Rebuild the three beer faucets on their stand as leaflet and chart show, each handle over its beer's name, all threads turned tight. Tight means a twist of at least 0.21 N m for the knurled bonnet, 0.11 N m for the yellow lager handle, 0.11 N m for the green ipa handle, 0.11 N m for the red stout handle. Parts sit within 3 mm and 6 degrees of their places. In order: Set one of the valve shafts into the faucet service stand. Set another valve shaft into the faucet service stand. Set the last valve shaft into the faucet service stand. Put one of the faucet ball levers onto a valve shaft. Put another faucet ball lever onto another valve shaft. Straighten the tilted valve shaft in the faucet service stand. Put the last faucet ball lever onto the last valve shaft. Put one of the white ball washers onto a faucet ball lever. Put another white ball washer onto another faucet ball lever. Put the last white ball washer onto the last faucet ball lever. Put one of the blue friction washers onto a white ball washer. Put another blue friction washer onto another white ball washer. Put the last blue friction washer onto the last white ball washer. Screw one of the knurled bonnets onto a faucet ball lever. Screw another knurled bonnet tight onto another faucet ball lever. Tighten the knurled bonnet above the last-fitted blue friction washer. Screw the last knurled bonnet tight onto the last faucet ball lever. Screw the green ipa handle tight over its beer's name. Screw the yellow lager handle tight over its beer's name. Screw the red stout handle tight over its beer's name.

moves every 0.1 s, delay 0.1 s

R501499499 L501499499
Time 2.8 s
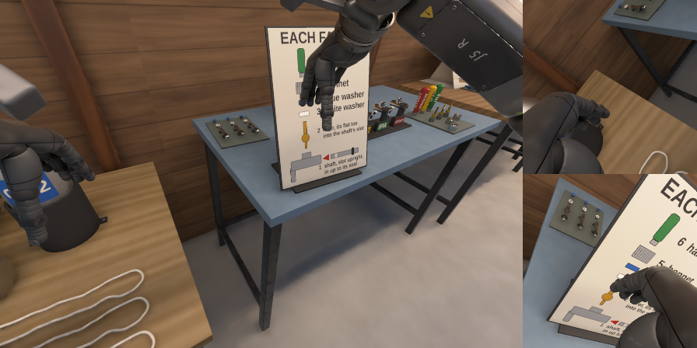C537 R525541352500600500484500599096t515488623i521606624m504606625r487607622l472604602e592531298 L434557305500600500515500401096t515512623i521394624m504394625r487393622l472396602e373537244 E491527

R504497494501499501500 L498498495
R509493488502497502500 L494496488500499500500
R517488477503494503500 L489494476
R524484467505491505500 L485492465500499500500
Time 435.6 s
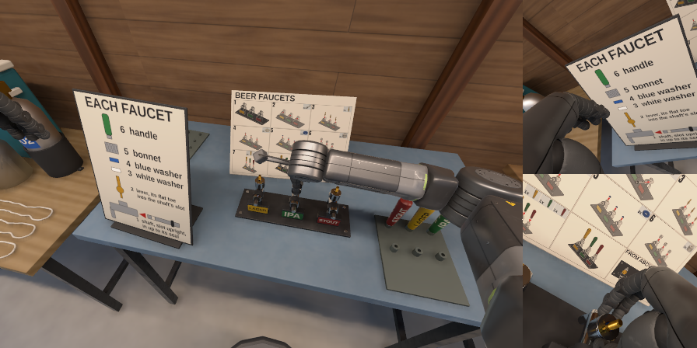C546 R525625356500600500526500596021t514530624i524566625m506566625r490543556l478542551e595579309 L419550303500600500517500401096t515512623i521394624m504394625r487393622l472396602e368552254 E491545

R501500499500499500500t503516495i498491497m499492497
R501500499500496500500t500505499i499497499m500497499l501500500
R501500499500489500500t499499500i500501500m500501500l500500501
R501500499500471500500t500499500i500501500m500502500
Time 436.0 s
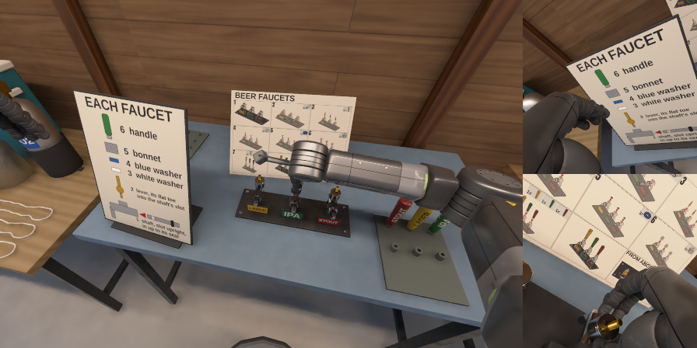C546 R525625356500600500523500597022t515529624i524566625m506566625r490543556l478542551e595579309 L419550303500600500517500401096t515512623i521394624m504394625r487393622l472396602e368552254 E491545

R501500499499453500500t500498500i500502500m500502500e533485481
R502499499500446500500m500501500
R501498499500447501500e528479483
R501498499500450501500
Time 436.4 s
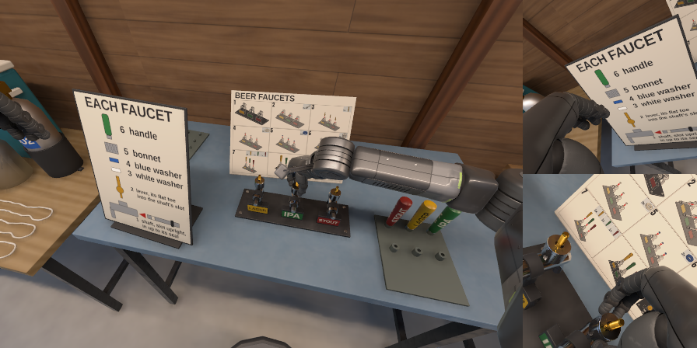C546 R525625356501600500464501593026t515527624i524569625m506569625r490543556l477542552e605575303 L419550303500600500517500401096t515512623i521394624m504394625r487393622l472396602e368552254 E491545

R501497500500454501500
R501498500500457501500
R501498501500458501500
R500498500500458501500m501499499
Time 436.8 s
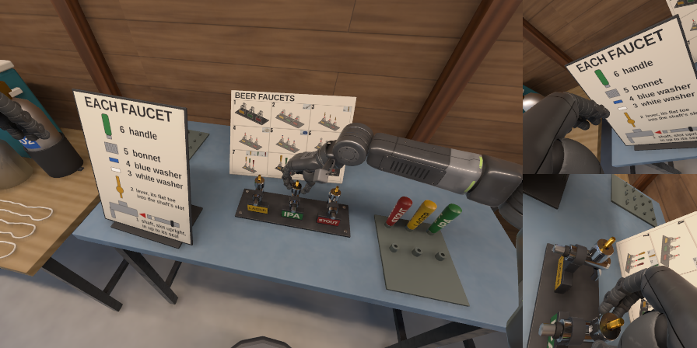C546 R525625356501600500416501554027t515527624i524569625m506569625r490543556l477542552e610569301 L419550303500600500517500401096t515512623i521394624m504394625r487393622l472396602e368552254 E491545

R500498500500457501500
R500498500500452501500
R501499500500445500500
R500498499500440500500m499500500
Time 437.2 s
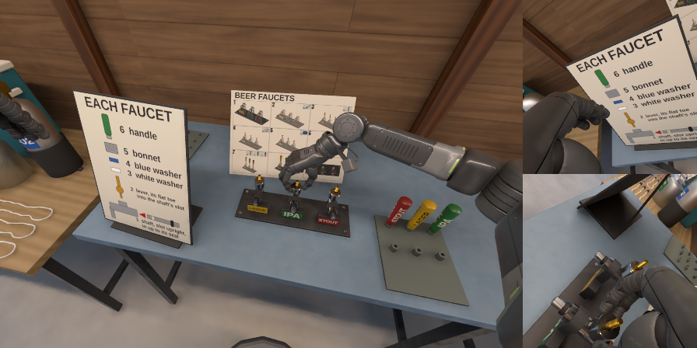C546 R525624357500600500400500496027t515527624i524569625m507569624r490543556l477542552e604571305 L419550303500600500517500401096t515512623i521394624m504394625r487393622l472396602e368552254 E491545

R500498500500441500500i499499500m499502501r500497508l501497507
R500498499500460501500t500501500m500500501r500497510l501497508
R501499499500488500500t502514497i499494499m500494499r500498506l501499505
R502499498500520499500t503529490i498486496m499486495r500501499l501501499
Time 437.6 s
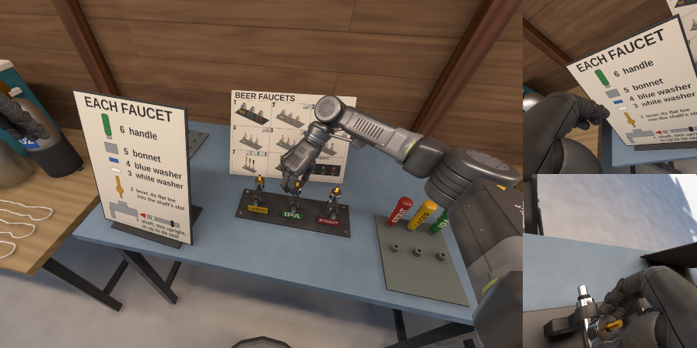C546 R525624357499600500423499436026t515527624i523568625m506570625r490540565l478539558e589573314 L419551303500600500517500401096t515512623i521394624m504394625r487393622l472396602e368552253 E491545

R502499498500544499500t505541479i498479492m499481491r500500497e537497480
R501499498500556500500t505539481i498480493r500500497l501501498
R500499498501557500500i497480493m500482492r500500497l500500498
R499499498501554500500t506535484i496482494l500500498
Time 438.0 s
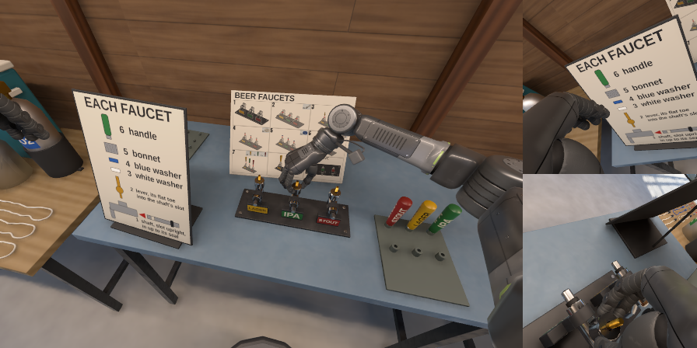C546 R525625357501600499401500488019t514532623i525565625m506567624r490540562l479540556e599572309 L419550303500600500517500401096t515512623i521394624m504394625r487393622l472396602e368552253 E491545

R499499498501548500500t505530487i496484495m499485494r500501497l500500498
R499500499501545501500t505525490i497488496m499488496l500501498e516498486
R499500499501544501500t504519493i498490497m500491497r500501497l500501498e508508490
R499500499500545500500t503516495i499492498m501493498l500501498
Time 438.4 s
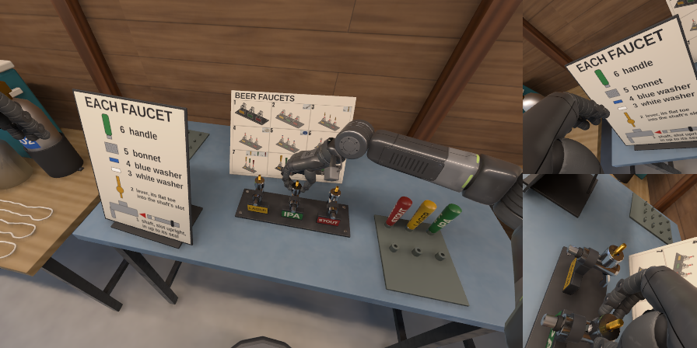C546 R525625357500600500414500551020t515531624i523566625m505566624r490541558l478541553e609570301 L419550303500600500517500401096t515512623i521394624m504394625r487393622l472396602e368552254 E491545

R499500499500546500500t501514496m501494498r500501498l500501498
R499500499501550500500t501515496m500493498
R499500499501554500500t502519494i498490497m500491497r500501499
R500500499500558500500
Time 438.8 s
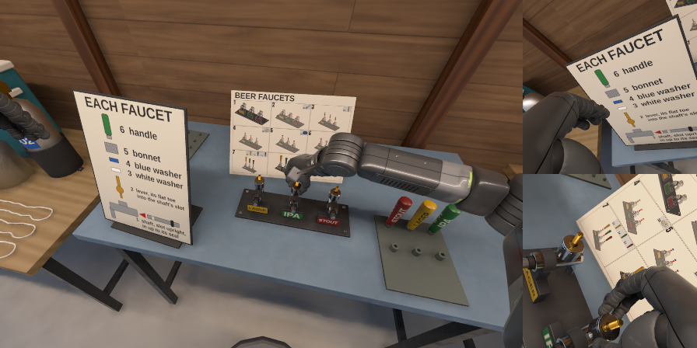C546 R525625356500600500462500593021t515530624i524566625m506567625r490542556l478542551e608575301 L419550303500600500517500401096t515512623i521394624m504394625r487393622l472396602e368552254 E491545

R500500500500557499500t502516495i499492498m500493498
R501500500500537499500t501506498i500497499m500497499
R501500499500510499500t500499500i500501500m500501500
R502500499500478499500t501499500i500502500m500501500e517491492
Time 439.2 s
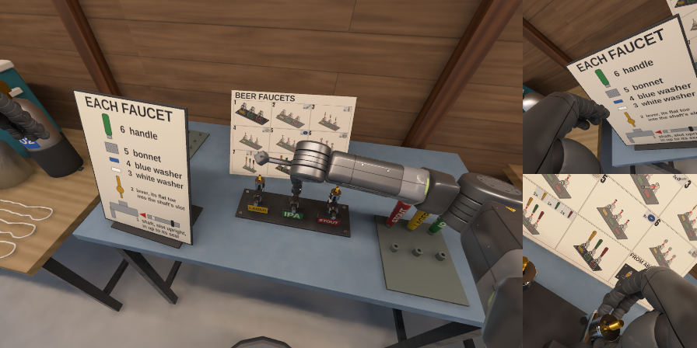C546 R525625356499600500522500598023t514529624i525566625m506568625r490543556l478542551e596582308 L419551303500600500517500401096t515512623i521394624m504394625r487393622l472396602e368552254 E491545

R502500499500455499500t501499500i500502500m500502500
R503499499500444500500t500499500i500502500
R502499499499444500500t500499500i500501500m500501500e530480482
R502498499500448500500i500499500
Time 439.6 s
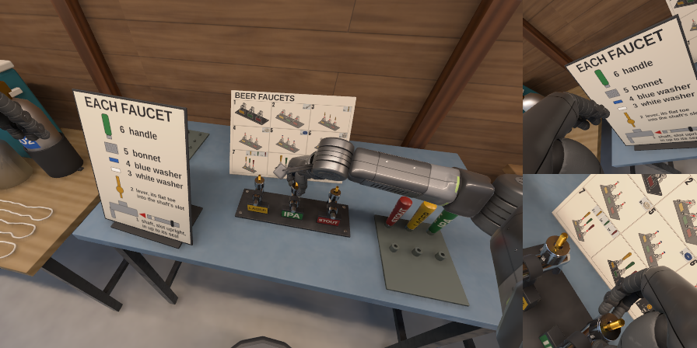C546 R525625356501600500465501594027t514528624i524569625m506570625r490543556l478542551e605577303 L419550303500600500517500401096t515512623i521394624m504394625r487393622l472396602e368552254 E491545

R501498500500452501500
R500498500500455501500
R501498501500456501500i499499500m500499500
R500499500500456501500m500498500
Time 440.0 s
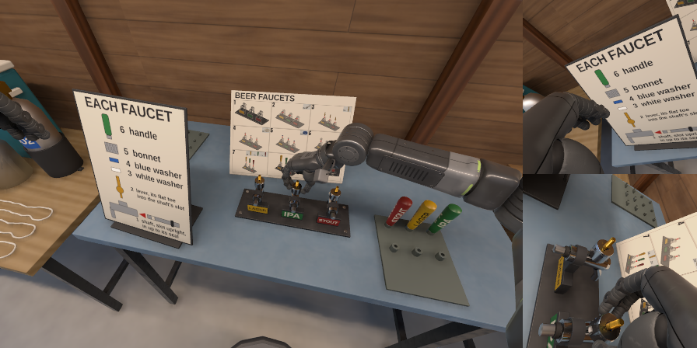C546 R525625356501600500416501553027t515527624i524568625m506570625r490543556l478542551e610572300 L419550303500600500517500401096t515512623i521394624m504394625r487393622l472396602e368552254 E491545

R501498500500456501500t500498500r500499502l500499501
R500499500500451501500m500499500e475504520
R501499500500446500500l500500501
R501498501500441500500r500500501l501500501
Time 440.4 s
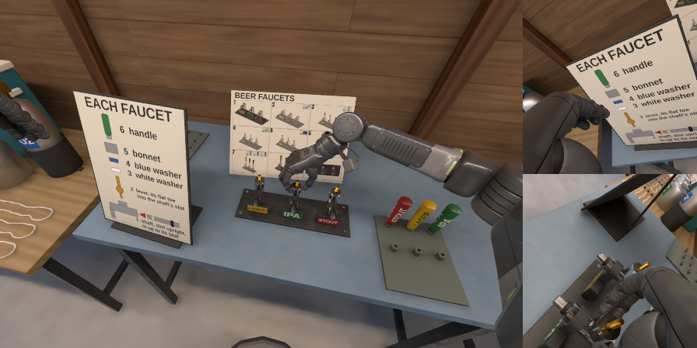C546 R525625357500600500400500493028t514525624i524568625m506569625r490542558l478541552e604573305 L419550303500600500517500401096t515512623i521394624m504394625r487393622l472396602e368552254 E491545

R501498500500442500500t501501500i500501500r500499508l501498508
R500498500500463500500t501504500
R501499499500491500500r500499506
R502500498500523499500t500499500e520498490
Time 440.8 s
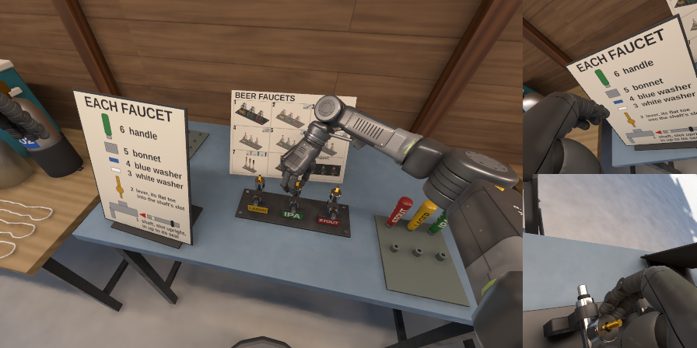C546 R525624357499600500423499436026t515527624i524569625m506569625r490540565l479539559e588574314 L419551303500600500517500401096t515512623i521394624m504394625r487393622l472396602e368552253 E491545

R502500497500545499500t501508498i499495499m500495498r500500499l500500499
R501500497500556500500t502524492i499487497m499488496r500500497l501500497
R501500498501557501500t504537483i498481494m499481492
R500499500501553501500t506539480i498480493m499478490r500500497l501500497e532492477
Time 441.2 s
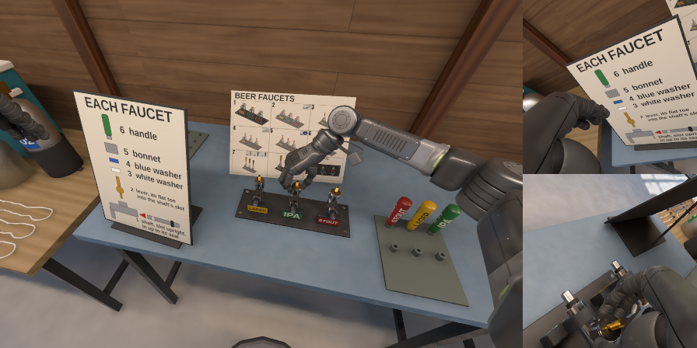C546 R525625357501600500401501489021t514531623i524565625m506568625r490540564l479539558e599574308 L419551303500600500517500401096t515512623i521394624m504394625r487393622l472396602e368552253 E491545

R499499500501548501500i497480493m499477490r500500497
R499499500501544500500t509537481i496481493r500500497l500500498
R499499500500543500500t509535483i496483494m500479491r500500497l500500498
R500499500500543500500t509531486i496485495m501483493l500501498
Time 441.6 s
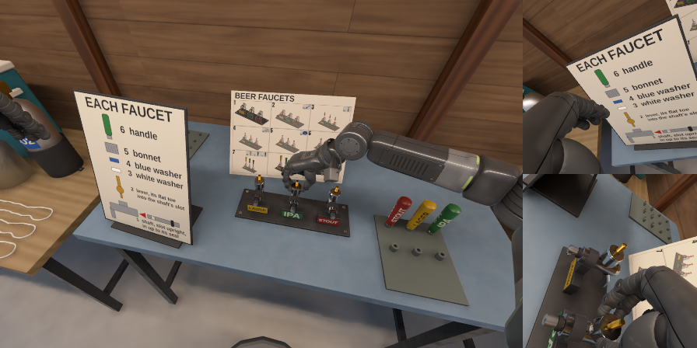C546 R525625356501600500414500551018t512532623i525564624m504566625r491540560l479539555e609571301 L419551303500600500517500401096t515512623i521394624m504394625r487393622l472396602e368552254 E491545

R500500500500544500500t508524491i497489497m501486495r500501497l500501498
R500500500501549500500t508520493i497491497m500488495l500501498
R500500500501554500500t508515496i498494498m500490497l500501498
R500500500500558500500t509512497i498495499m499492498r499501499
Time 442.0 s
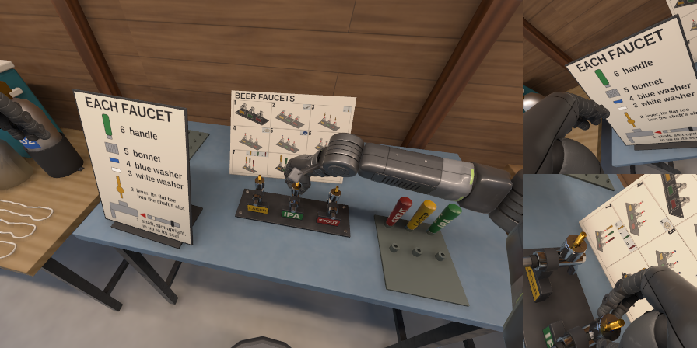C546 R525625356500600500460500592019t511531623i525564625m507567625r491541557l479541552e609573302 L419551303500600500517500401096t515512623i521394624m504394625r487393622l472396602e368552254 E491545

R501499500500559500500t511512497m499490497l500501499
R502499500500543500500t511515496m499489496r499501499
R502499499501521499500t507517495i498493498m499488495r500502499
R503500499500506499500
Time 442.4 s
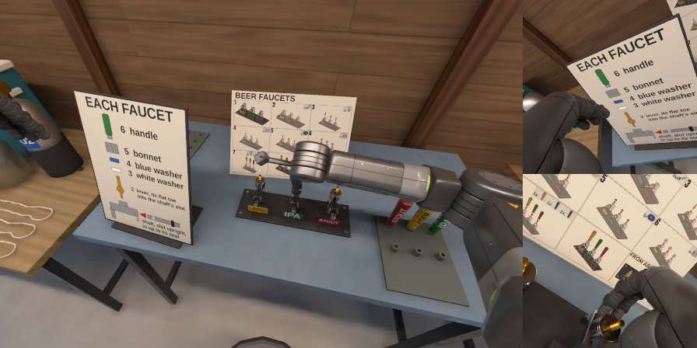C546 R524625356499600500524500597020t518531624i524564625m507567626r490542556l478542551e596580308 L419551303500600500517500401096t515512623i521394624m504394625r487393622l472396602e368552253 E491545

Rt502516495
hold
hold
R503499499499496499500t501509498i499496499m500493498
R503499499499490500500t500501500i500499500m500499500
